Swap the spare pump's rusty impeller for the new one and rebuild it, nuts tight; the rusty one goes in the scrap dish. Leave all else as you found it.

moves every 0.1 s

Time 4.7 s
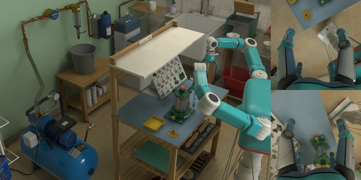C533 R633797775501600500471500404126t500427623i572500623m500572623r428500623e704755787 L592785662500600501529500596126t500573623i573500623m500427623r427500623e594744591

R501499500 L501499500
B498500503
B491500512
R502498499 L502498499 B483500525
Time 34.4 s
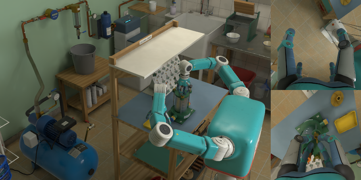C533 R581813717500600500412500548019t500484624i516500623m500516624r483500623e646771748 L532793616500600501546500589126t500573623i573500623m500427623r427500623e530757545

R501499500500555500500
R501498499500554500500e502494499
R501498499500555501500
R501498500500555501500
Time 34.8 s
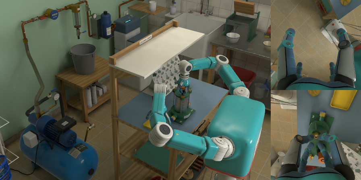C533 R581813717501600500465500594019t500484624i517500623m500516624r483500623e646769747 L532793616500600500546500589126t500573623i573500623m500427623r427500623e530758546

R501499500499555500500
R501499500499555500500e502494499
R501499499500555500500
R501498499500554501500
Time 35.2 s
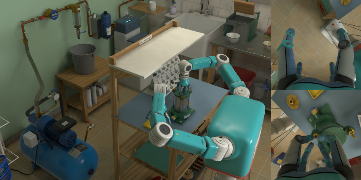C533 R581813717501600500554500584019t500484624i517500623m500516624r483500623e647767747 L532793616500600501546500589126t500573623i573500623m500427623r427500623e530757546

R501499499500554501500
R500499500500555500500
R500498500500555500500e501493498
R501498499500555500500
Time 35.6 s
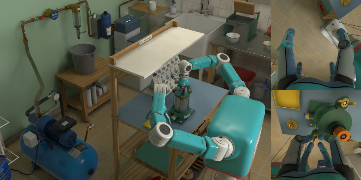C533 R580813717500600500598500518019t500484624i517500623m500516624r483500623e647765746 L532793616500600500546500589126t500573623i573500623m500427623r427500623e530757546

R501498499500555500500
R501499500500555500500
R501499500500555501500
R501498499500555501500e503492498
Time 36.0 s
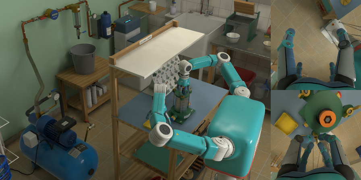C533 R581813717500600500580500440019t500484624i517500623m500516624r483500623e648763746 L532793616500600501546500589126t500573623i573500623m500427623r427500623e530757546

R501498499499554500500
R500499499499555500500
R501499500500555500500
R501500500500551500500
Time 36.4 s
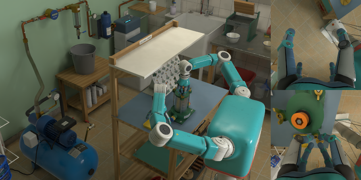C533 R581813717500600500521500402019t500484624i517500623m500516624r483500623e648760745 L532793616500600501546500589126t500573623i573500623m500427623r427500623e530757546

R501508499500531500500
R501517499500512500500
R501513500
R500503500
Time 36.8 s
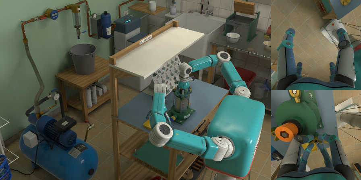C533 R581818717500600500482500402019t500484624i517500623m500516624r483500623e648762745 L532793616500600501546500589126t500573623i573500623m500427623r427500623e530757546

hold
hold
R501499500500477500500e500499500
R501499500500454500500
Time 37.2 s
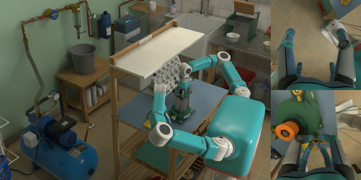C533 R581818717500600500496500400019t500484623i517500623m500516624r483500623e648762745 L532793616500600501546500589126t500573623i573500623m500427623r427500623e530757545

R500499500501445500500t500499500
R501499500500444500500m500500499
R501499500500444500500
R501499500500444500500t500500499
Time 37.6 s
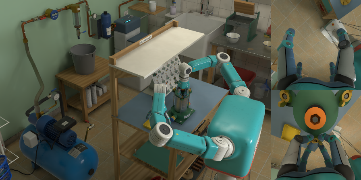C533 R581818717500600500571500430020t500483623i517500623m500517623r483500623e648764746 L532793616500600501546500589126t500573623i573500623m500427623r427500623e530757545

R501499500501445500500e499502500
R501498500501444500500
R501498500500444500500
R501498500500445500500
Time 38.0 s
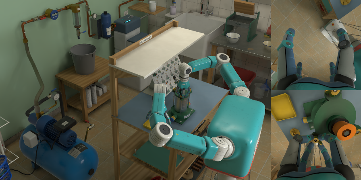C533 R581818717500600500600500505020t500483623i516500623m500517623r483500623e647766747 L532793616500600501546500589126t500573623i573500623m500427623r427500623e530757546

R501498500500444500500t500501500
R501498499500444500500
R501499499500445500500e499501500
R501499499500445500500
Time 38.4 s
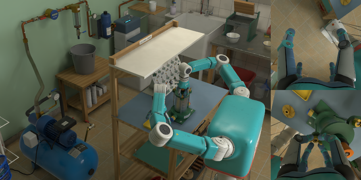C533 R581818717500600500564500577020t500483623i517500623m500517623r483500623e647768747 L532793616500600501546500589126t500573623i573500623m500427623r427500623e530757546

R501498499501444500500
R501499499501444500500t500502500m500499500
R501499500500444500500
R501498500500444499500
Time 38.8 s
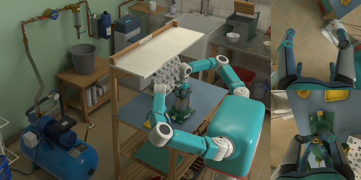C533 R580818717500600500485500599020t500484623i517500623m500517623r483500623e647770748 L532793616500600501546500589126t500573623i573500623m500427623r427500623e530757545

R501499500500445499500t500501500e498502500
R501499500500444500500
R502498500500444500500
R502499500500445500500
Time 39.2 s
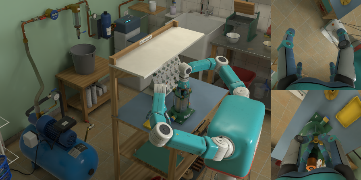C533 R581818717500600500417500556019t500484623i517500623m500517623r483500623e646772748 L532793616500600501546500589126t500573623i573500623m500427623r427500623e530757545

R501499500501444500500
R501497500501449500500
R501489500500476500500t500499500
R501481500500506500500e501489498
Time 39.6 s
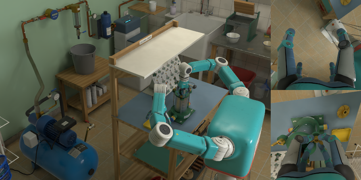C533 R581817717500600500400500495020t500484624i517500623m500517623r483500623e646773748 L532793616500600500546500589126t500573623i573500623m500427623r427500623e530757545

R500484499500531500500t500500499
R501493499500547500500
R501498499500554501500
R501499500500555501500
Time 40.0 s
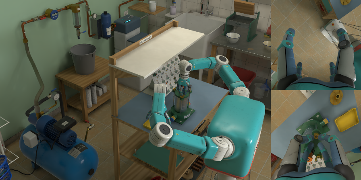C533 R581813717500600501415500553019t500484623i517500623m500516623r483500623e646770747 L532793616500600501546500589126t500573623i573500623m500427623r427500623e530757545

R501499499499555500500e503493499
R500498499499555500500t500500501
R500498500500555500500
R501499500500555500500
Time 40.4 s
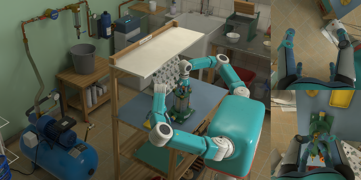C533 R581813717501600500481500598019t500484623i517500623m500516623r483500623e646767747 L532793616500600501546500589126t500573623i573500623m500427623r427500623e530757545

R501498499500555501500
R501498499500554501500
R501499500500554500500e501493498
R501499500500555500500
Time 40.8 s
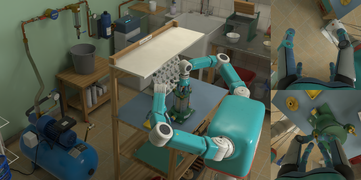C533 R581813717500600500551500586019t500484624i517500623m500516623r483500623e647765746 L532793616500600501546500589126t500573623i573500623m500427623r427500623e530757546

R501498499500555500500
R501498499500555500500
R501499500500555501500
R501499500500555501500e503492498
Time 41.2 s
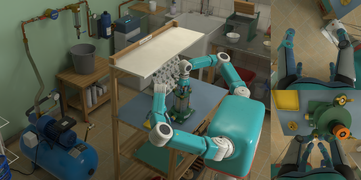C533 R581813717500600500599500511019t500484624i517500623m500516623r483500623e648763746 L532793616500600501546500589126t500573623i573500623m500427623r427500623e530757546

R501499499500555500500
R501498499499554500500
R500499499499554500500
R500499500500555500500
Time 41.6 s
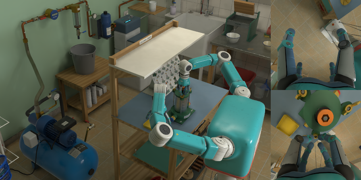C533 R581813717500600499576499435019t500484624i517500623m500516623r483500623e648761745 L532793616500600501546500589126t500573623i573500623m500427623r427500623e530757546

R501498500500555500500
R501498499500555500500e502491497
R501499499500554500500
R501500499500551500500
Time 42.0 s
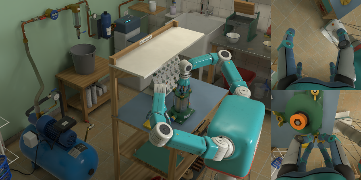C533 R581813717500600500505500400019t500484624i517500623m500516623r483500623e649758744 L532793616500600501546500589126t500573623i573500623m500427623r427500623e530757546

R501509499500532500500
R501516500500512500500
R501512500
hold
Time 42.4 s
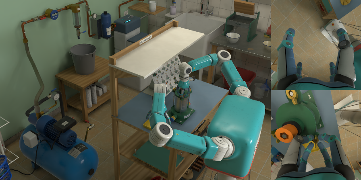C533 R581818717500600500475500403019t500484624i517500623m500516623r483500623e648759744 L532793616500600501546500589126t500573623i573500623m500427623r427500623e530757546

hold
hold
R500499500500478500500
R500499500500456500500
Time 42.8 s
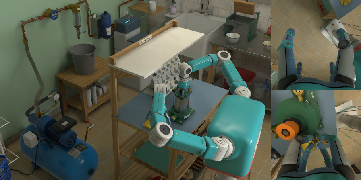C533 R581818717500600500497500400018t500484623i517500623m500516623r483500623e648760745 L532793616500600501546500589126t500573623i573500623m500427623r427500623e530757546

R501499500500448500500
R501499500500447500500
R501499499501447500500e500503501
R501499499500447500500
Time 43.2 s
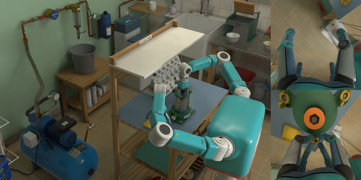C533 R581818717500600500569500428019t500484623i517500623m500516623r483500623e648762745 L532793616500600501546500589126t500573623i573500623m500427623r427500623e530758546

R501499499500447500500i499500500
R501499500500447500500
R501499500500447500500e500503501
R501499499500447500500
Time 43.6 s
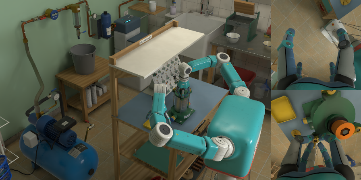C533 R580818717501600500600499499019t500484623i516500623m500516623r483500623e647764746 L532793616500600501546500589126t500573623i573500623m500427623r427500623e530758546

R501499499500447500500
R501499500500447500500
R501499500500447500500
R501499500501447500500e500503501
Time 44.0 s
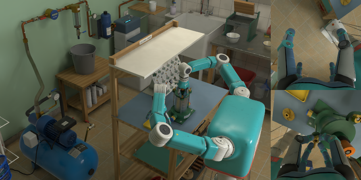C533 R580818717501600500571500570019t500484623i517500623m500516623r483500623e647766747 L532793616500600501546500589126t500573623i573500623m500427623r427500623e530758546

R501499500500447500500
R501499500500447500500
R501499500500447500500
R502499500500447500500e500503501
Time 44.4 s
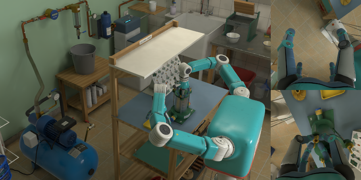C533 R581818717501600500500500600018t500484623i517500623m500516623r484500623e647768747 L532793616500600501546500589126t500573623i573500623m500427623r427500623e530758546

R501499500500447500500
R501499500500447500500
R501499499500447500500i499500499
R501499499500447500500
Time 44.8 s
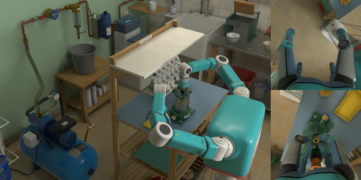C533 R581818717500600500429500571018t500484623i517500623m500516623r484500623e647770748 L532793616500600501546500589126t500573623i573500623m500427623r427500623e530757545

R501499499500446500500e499502500
R501499500501447500500
R501499500501447500500i499500500
R501497499500452500500
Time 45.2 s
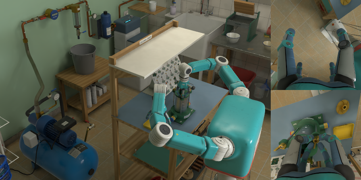C533 R580818717500600500400500499018t500484623i517500623m500516623r484500623e646772748 L532793616500600501546500589126t500573623i573500623m500427623r427500623e530757546

R501489500500477500500r500500501
R501481500500506500500
R502484499500530500500i498500499
R502493499500544500500r500500499e501491498
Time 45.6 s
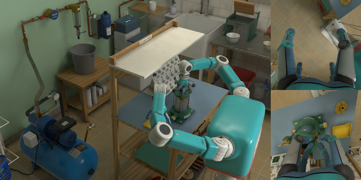C533 R581813717500600500401500517018t500484623i516500623m500516623r483500624e646770747 L532793616500600501546500589126t500573623i573500623m500427623r427500623e530757546

R501499500500549500500i500500501e501491498
R500499500500550501500i501500500
R500498499500549501500
R501498499499550500500
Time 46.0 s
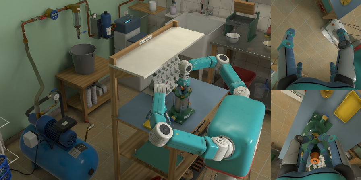C533 R581813717500600501432500573018t500484624i516500623m500516623r483500623e647767747 L532793616500600501546500589126t500573623i573500623m500427623r427500623e530757545

R501499499499550500500
R501499500500550500500
R501499500500550500500e503494499
R501498500500550501500
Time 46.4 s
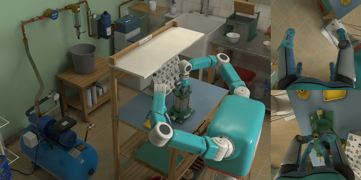C533 R581813717501600500509500600018t500484624i517500623m500516623r483500623e647766746 L532793616500600500546500589126t500573623i573500623m500427623r427500623e530757546

R501498499500550501500
R501499499500550500500
R501499499500550500500
R500498499500550500500e501493498
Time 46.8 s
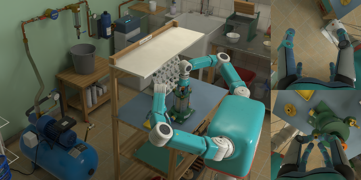C533 R581813717500600500568500573018t500484624i517500623m500516623r483500623e647764746 L532793616500600501546500589126t500573623i573500623m500427623r427500623e530757546

R501498500500550500500
R501498500500550501500
R501499500500549501500
R500501499499546500500
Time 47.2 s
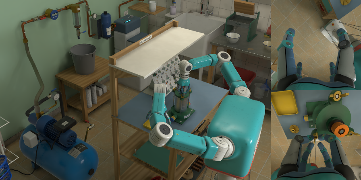C533 R581813717500600500600500499018t500484624i517500623m500516623r483500623e648762745 L532793616500600501546500589126t500573623i573500623m500427623r427500623e530757546

R500511499499530500500
R501520500
R501515500e500503501
hold
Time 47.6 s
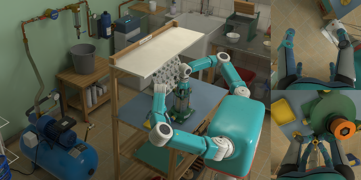C533 R581820717500600499598500482018t500484624i517500623m500516623r483500623e648763746 L532793616500600500546500589126t500573623i573500623m500427623r427500623e530757546

hold
hold
R501499500501478500500t500505499i497500500m500496500r504500500
R501499500501456500500t500506499i496500500m500495500
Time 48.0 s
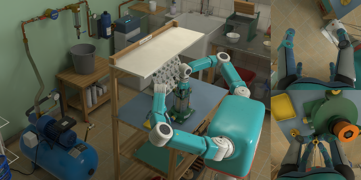C533 R581820717500600500600500495017t500485623i515500623m500515623r484500623e648763746 L532793616500600501546500589126t500573623i573500623m500427623r427500623e530757546

R501499500500447500500t500504500i496500501m500495500r505500500
R501499500500446500500t500499500i501500500r499500500
R501499500501446500500t500505497i494500497m500494496r507500496e499504501
R501499500501447500500t500510494i488500493m500488493r513500493
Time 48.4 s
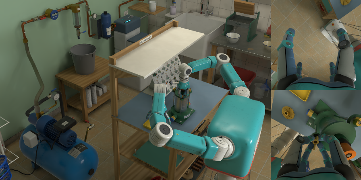C533 R581820717500600500567500575012t500487623i514500623m500512623r485500623e647766747 L532793616500600501546500589126t500573623i573500623m500427623r427500623e530757546

R501499500500446499500t500513493i484500491m500484490r518500490
R501498500500446499500m500485491r516500492e499504501
R501498500500447500500i486500492r514500492
R501498500500447500500r514500493
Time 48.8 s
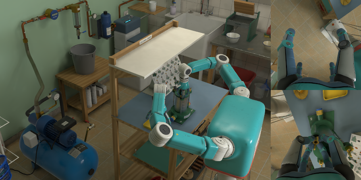C533 R580820717501600500493500600011t500488623i513500622m500512622r487500622e647768747 L532793616500600501546500589126t500573623i573500623m500427623r427500623e530757545

R502498500500446500500e499502500
R502498500501446500500
R502498500501446500500
R501498500500446500500
